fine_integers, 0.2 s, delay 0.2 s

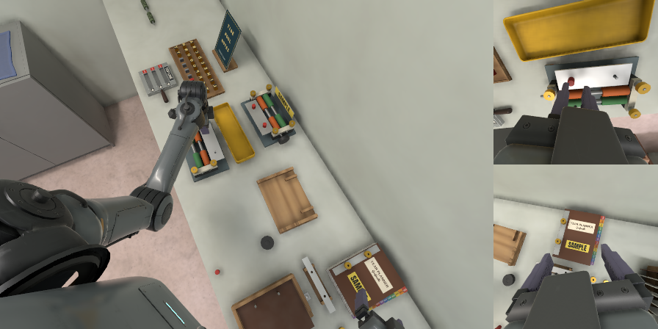R 331 -300 202, 57 0 -82, 0 -100 0, 94. L 444 466 101, 1 0 -100, -68 -74 -1, 27. Base. Head 42 69. Camera 202 37 903, 27 24 -93, 66 -75 0
33094,-29968,20177,29954,5,9419,9400,44399,46621,10102,-29247,11371,-79,2651,0,0,0,7249,12000

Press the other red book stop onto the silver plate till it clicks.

33032,-29995,20175,29951,6,9416,9400,38121,39549,11858,-29253,11530,-27,2651,3,2,-2,7244,12000
